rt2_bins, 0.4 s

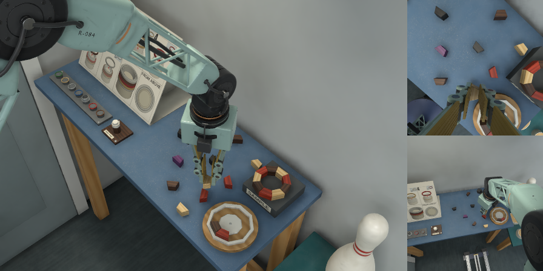R 785 -39 88, 1 1 -100, 56 -83 0, 18. Base. Camera 279 -566 1069, 45 49 -75, 74 -68 0

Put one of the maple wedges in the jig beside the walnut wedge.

0 102 81 126 128 128 117 235 128 128 128
